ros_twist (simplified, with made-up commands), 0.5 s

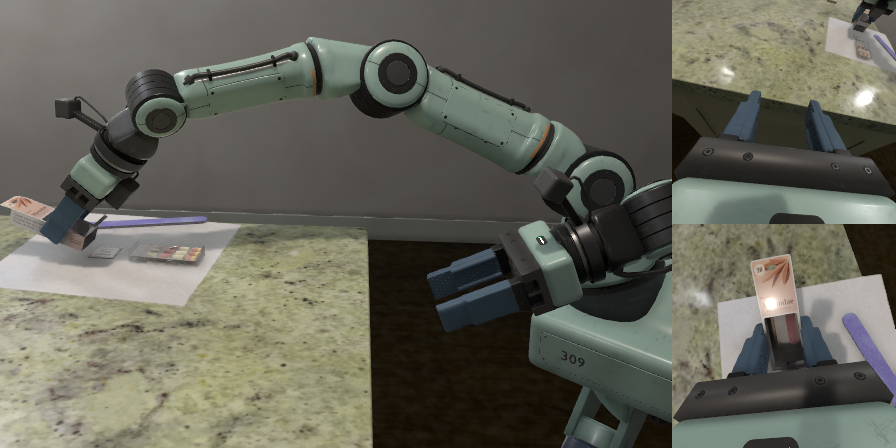R 468 -670 45, 35 -54 -77, -84 -54 0, 41. L 341 -148 77, 61 -68 -40, -74 -67 0, 56. Camera 907 182 429, -70 -60 -39, -65 76 2

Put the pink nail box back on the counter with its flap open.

right_twist: {linear: {x: 0.046, y: 0.193, z: 0.008}, angular: {x: 0.15, y: 0.14, z: 0.18}}
right_gripper: {position: 0.038}
left_twist: {linear: {x: 0.000, y: 0.000, z: 0.000}, angular: {x: 0.00, y: 0.00, z: 0.00}}
left_gripper: {position: 0.056}
